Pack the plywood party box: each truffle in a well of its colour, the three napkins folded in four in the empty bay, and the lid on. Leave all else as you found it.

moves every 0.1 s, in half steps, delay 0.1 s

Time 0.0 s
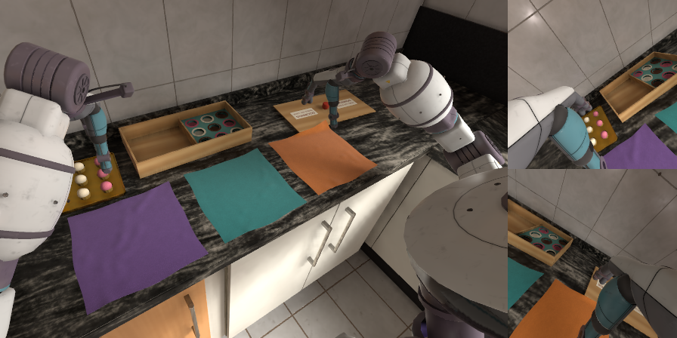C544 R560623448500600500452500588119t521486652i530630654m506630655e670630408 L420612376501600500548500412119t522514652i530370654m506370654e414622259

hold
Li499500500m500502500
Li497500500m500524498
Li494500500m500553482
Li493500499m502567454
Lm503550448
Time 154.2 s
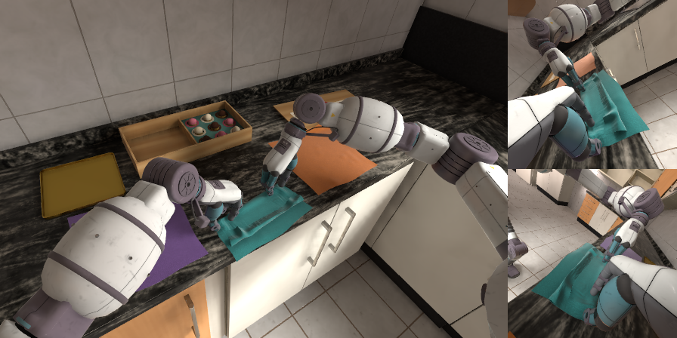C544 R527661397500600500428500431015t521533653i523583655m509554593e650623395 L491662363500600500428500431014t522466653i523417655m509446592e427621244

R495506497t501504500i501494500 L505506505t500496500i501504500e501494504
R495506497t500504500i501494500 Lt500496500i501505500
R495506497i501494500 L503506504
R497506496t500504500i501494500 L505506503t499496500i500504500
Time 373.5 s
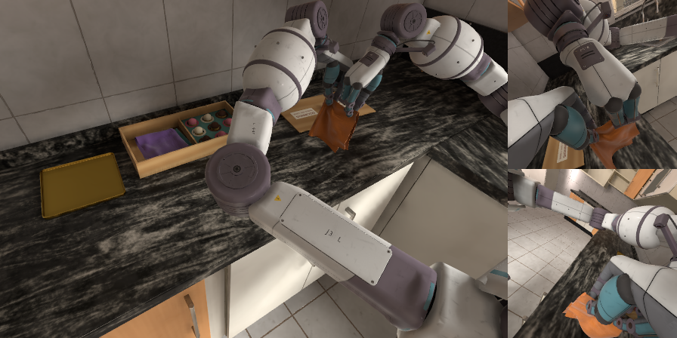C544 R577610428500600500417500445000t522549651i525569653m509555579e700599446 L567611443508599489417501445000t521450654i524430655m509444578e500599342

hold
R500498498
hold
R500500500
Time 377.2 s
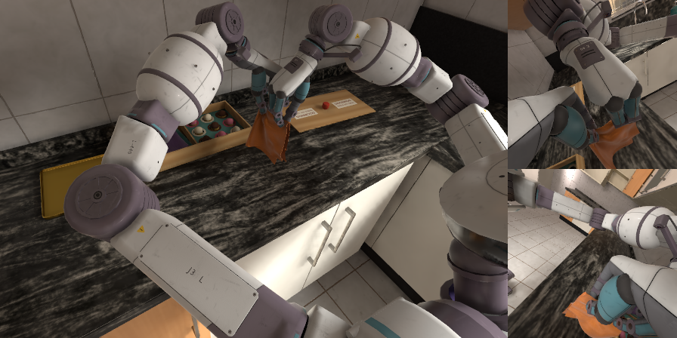C544 R524609409500600500417500444000t522549651i525569653m509555579e647599428 L514611425508599489417501445000t521450654i524430655m509444578e447599323

B507541500
B506541501
B506540501
B506540500
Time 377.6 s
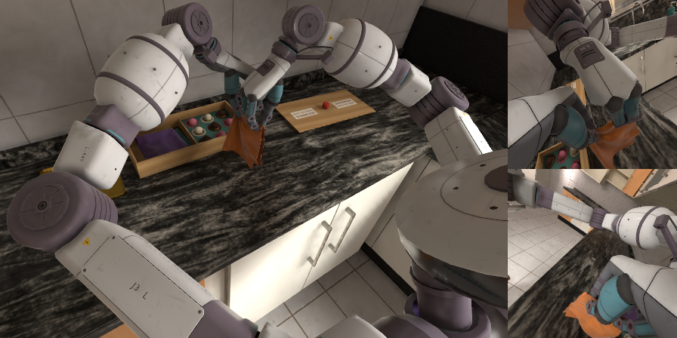C544 R507609404500600500417500444000t522549651i525569653m509555579e630599422 L496611419508599489417501444000t521450654i524430655m509444578e430599317

B507540500
B507539500
B506538501
B506538501
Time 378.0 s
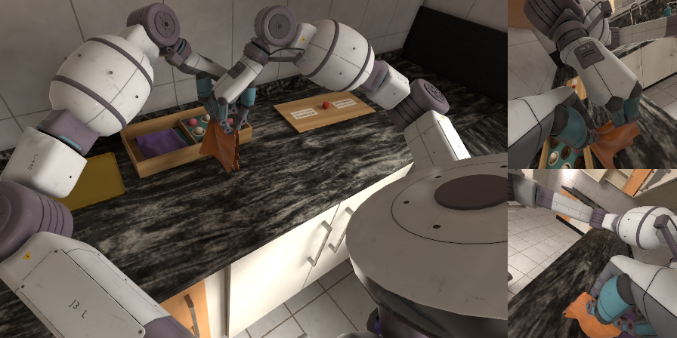C544 R491609398500600500417500444000t522549651i525569653m509555579e614599417 L480611413508599489417501444000t521450654i524430655m509444578e413599311

B506537500
B505535500
B505534500
B505532500
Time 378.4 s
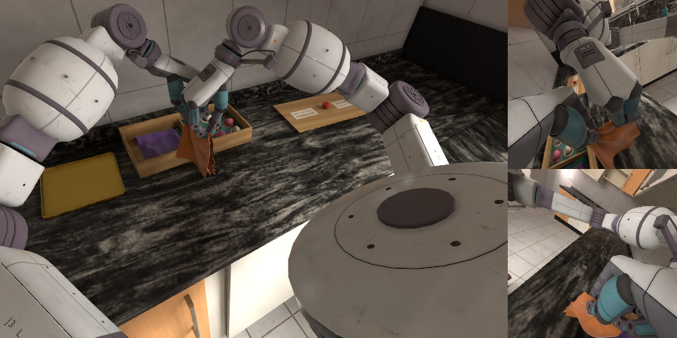C544 R475609392500600500417500444000t522549651i525569653m509555579e598599412 L465611408508599489417501444000t521450654i524430655m509444578e398599306

B505531500
B505529501
B504527500
B504525500
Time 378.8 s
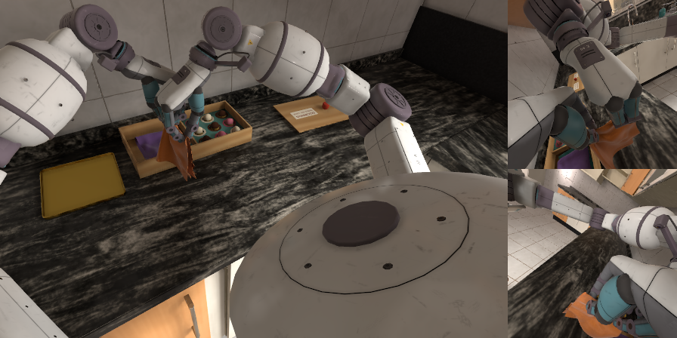C544 R462609388500600500417500444000t522549651i525569653m509555579e585599407 L452611403508599489417501444000t521450654i524430655m509444578e385599301

B504523500
B503520500
B503518500
B502516501
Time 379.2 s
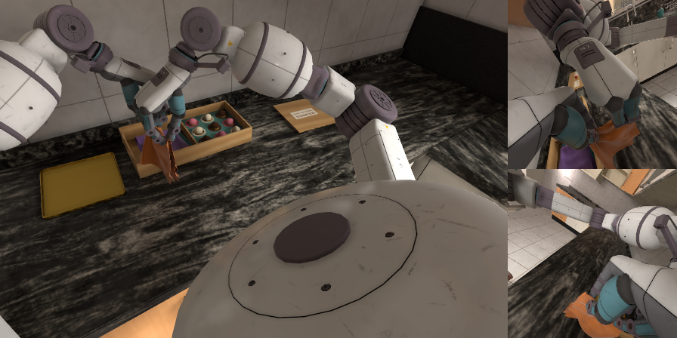C544 R453609384500600500417500444000t522549651i525569653m509555579e576599404 L442611400508599489417501444000t521450654i524430655m509444578e376599298

B502513501
B502511500
B502508500
L502500502 B501506500
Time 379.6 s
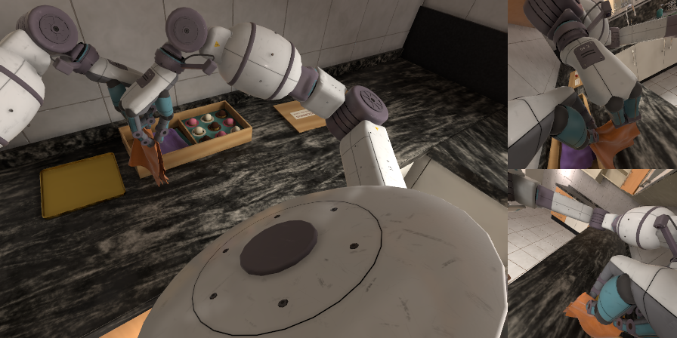C544 R447609382500600500417500444000t522549651i525569653m509555579e570599402 L436611398508599489417501444000t521450654i524430655m509444578e370599296

hold
hold
hold
hold
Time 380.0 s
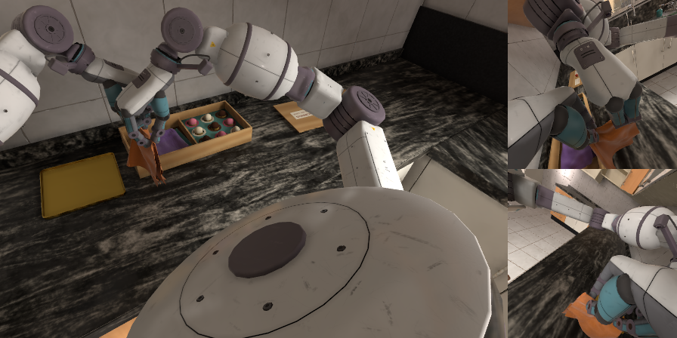C544 R445609382500600500417500444000t522549651i525569653m509555579e568599401 L435611397508599489417501444000t521450654i524430655m509444578e369599295

hold
hold
hold
hold
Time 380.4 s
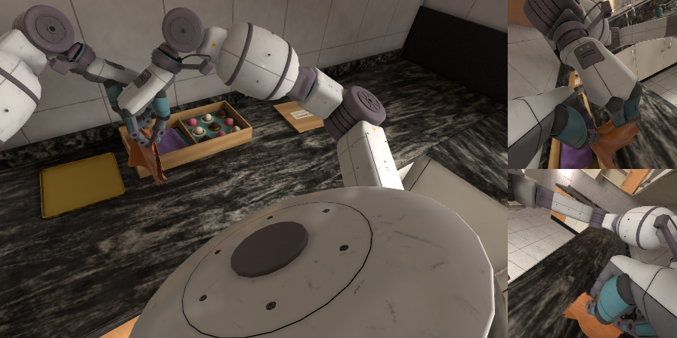C544 R446609382500600500417500444000t522549651i525569653m509555579e568599401 L435611397508599489417501444000t521450654i524430655m509444578e369599295

hold
hold
hold
hold
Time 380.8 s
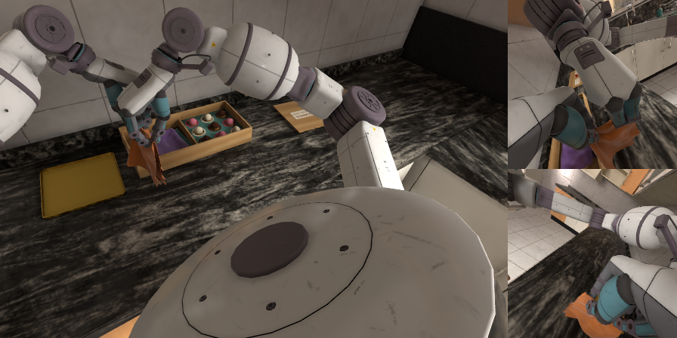C544 R446609382500600500417500444000t522549651i525569653m509555579e568599401 L435611397508599489417501444000t521450654i524430655m509444578e369599295

hold
hold
hold
R489500506 L489500506
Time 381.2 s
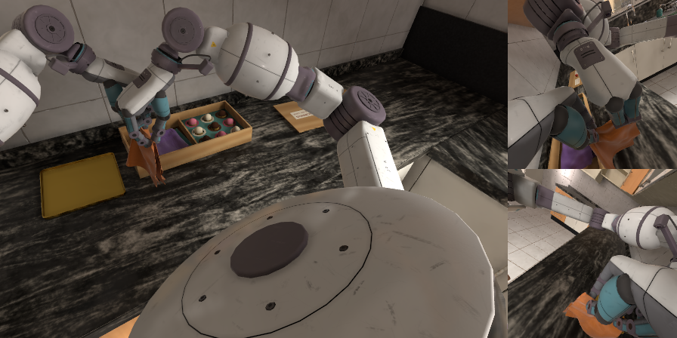C544 R446609382500600500417500444000t522549651i525569653m509555579e568599401 L435611397508599489417501444000t521450654i524430655m509444578e369599295

R476500513 L476500513
R461502518 L461502520
R450502524500502500500 L450502524500502500500
R446502527 L446502527
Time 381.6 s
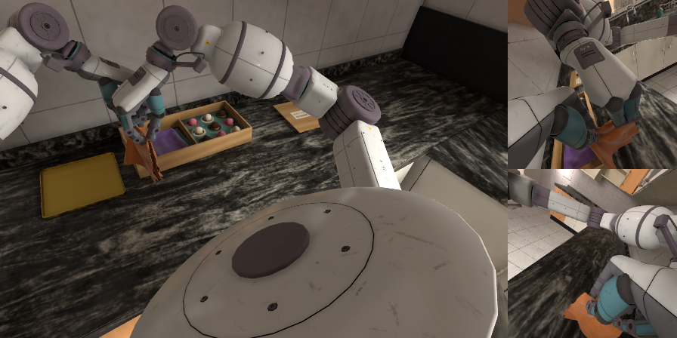C544 R441609384500600500417500444000t522549651i525569653m509555579e564598402 L431611400508599489417501444000t521450654i524430655m509444578e369600296

R446502527 L448502527e509494515
R446502527 L448502527e508490511
R448500527 L448500527
R448500527 L446500527500502502500
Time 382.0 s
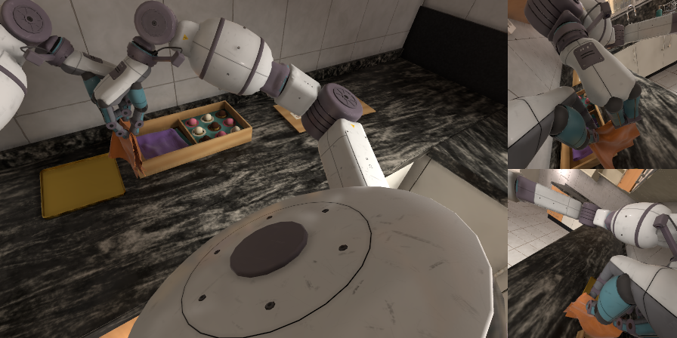C544 R429610390500600499417500445000t522549651i525569653m509555579e552597401 L419611406508599489417501445000t521450654i524430655m509444578e371599299

R446502527502502502500 L449502529
R447502529 L451502530
R451504532 L451504532
R454506536 L454506536
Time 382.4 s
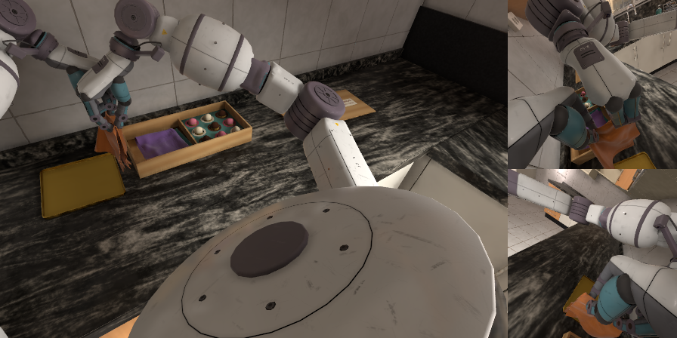C544 R418610396500600500416500445000t522549651i525569653m509555579e541596399 L408611412508599489416501446000t521450654i524430655m509444578e374599303

R457510539500502500500 L457510539e531488533
R459512539 L459512541e534482538
R461512538 L461512540
R468526533 L468524533
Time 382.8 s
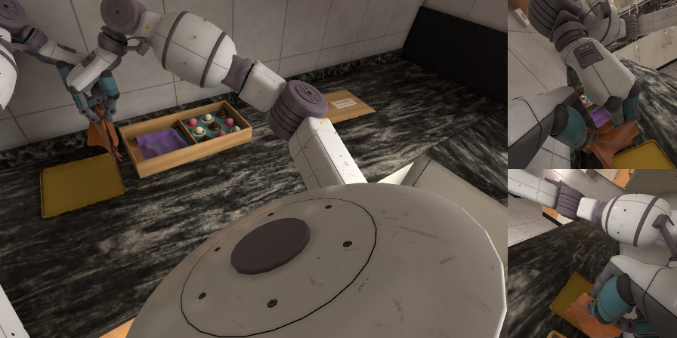C544 R409611404500600499416499446000t522549651i525569653m509555579e530595396 L398613420508599489416501446000t521450654i524430655m509444578e381596311

R475524527 L477524527
R488536513 L489534515
R497536505 L497536507
R500532502 L502532502
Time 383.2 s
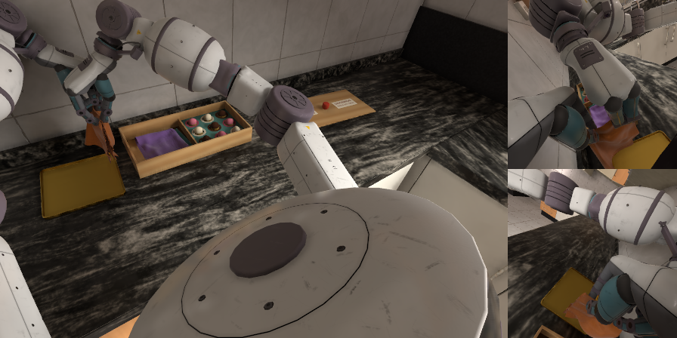C544 R403617410500600499416500446000t522549651i525569653m509555579e523598395 L393619425508599489416501446000t521450654i524430655m509444578e387597317

R502524502 L502524502
R500512500 L500512500
R500504500
hold
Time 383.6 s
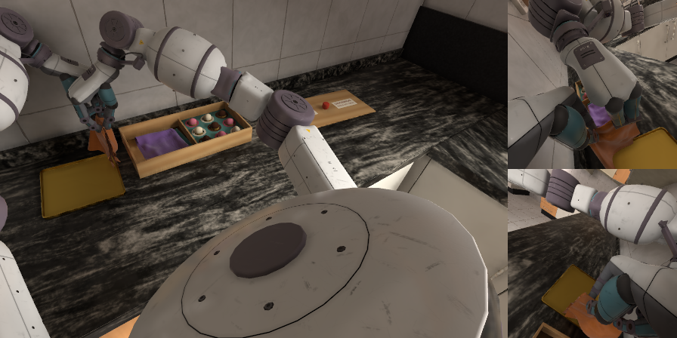C544 R403623410500600499416500446000t522549651i525569653m509555579e525601396 L393624426508599489416500446000t521450654i524430655m509444578e385600316

hold
hold
hold
hold
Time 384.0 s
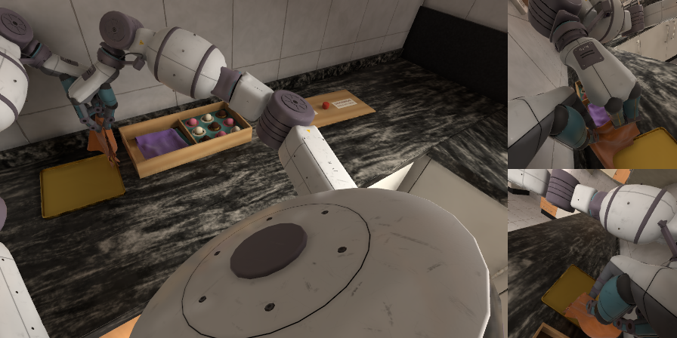C544 R403623410500600500416500446000t522549651i525569653m509555579e525601396 L393624426507599489416500446000t521450654i524430655m509444578e385600316

hold
hold
hold
hold
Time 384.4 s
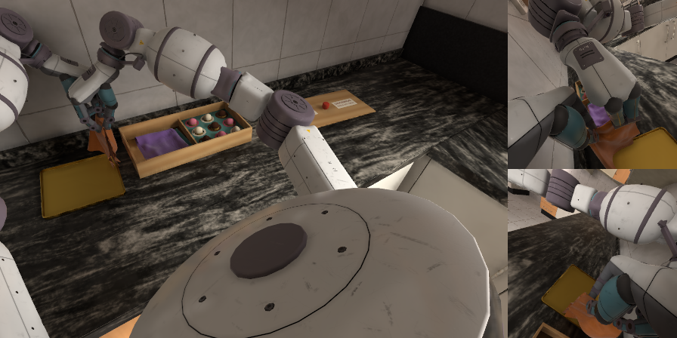C544 R403623410500600500416500446000t522549651i525569653m509555579e525601396 L393624426508599489416500446000t521450654i524430655m509444578e385600316

R507502505 L507502505
R514504507 L514502509
R523506514 L524504516
R528506517 L528506519
R531506520 L531508520e515496513
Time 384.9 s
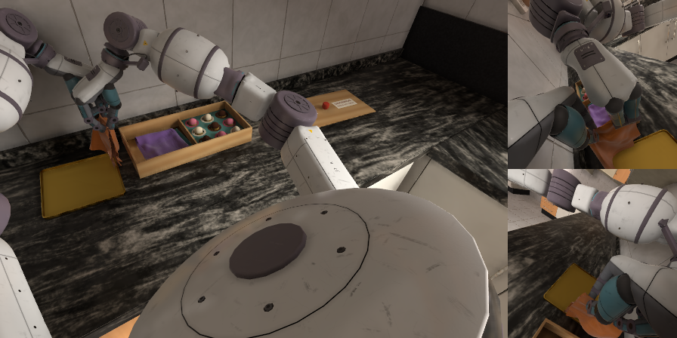C544 R406623412500600500416500446000t522549651i525569653m509555579e527602397 L396625427508599489416500446000t521450654i524430655m509444578e387600318

R531508520 L531508520
R528508519 L528508519
R528510519 L528512519
R528512519 L528512519
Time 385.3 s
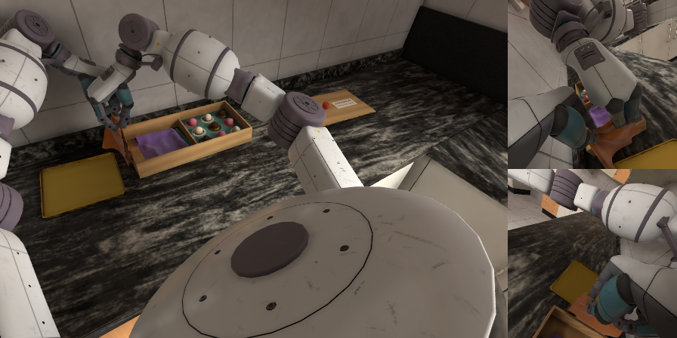C544 R412625416500600500416500446000t522549651i525569653m509555579e533603398 L402626432507599489416500446000t521450654i524430655m509444578e390600321

R528516519 L528514519
R528516519 L528514519
R528516517 L528516517
R528516517 L526516517
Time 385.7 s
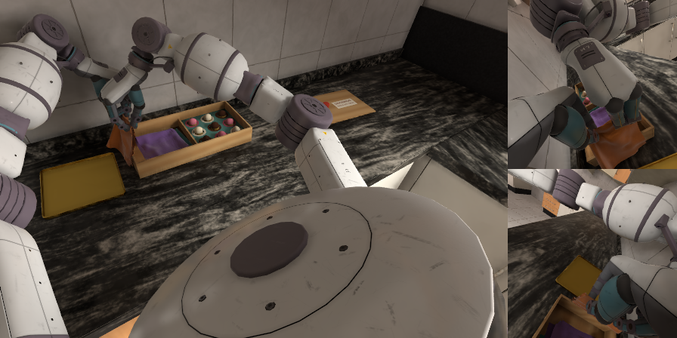C544 R418628420500600500416500446000t522549651i525569653m509555579e538605400 L408629436508599489416500446000t521450654i524430655m509444578e394602324

R526518517 L526518517
R524520516 L526520517
R524524516 L523524514e507506507
R521522512 L519522513
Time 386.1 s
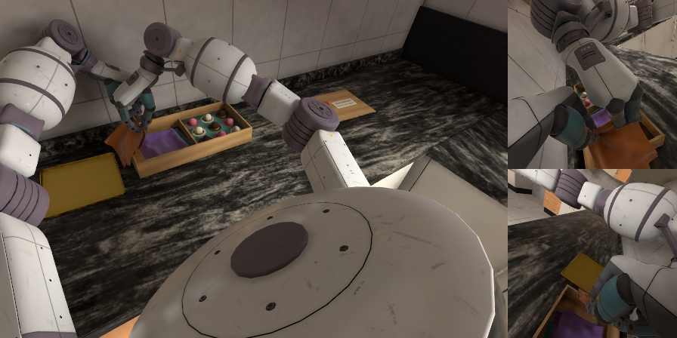C544 R424632423500600500416500446000t522549651i525569653m509555579e543608401 L414633439508599489416500446000t521450654i524430655m509444578e397604327

R516518509 L516518511
R512512508 L512514508
R507510507 L509510504
R505506503 L505504503
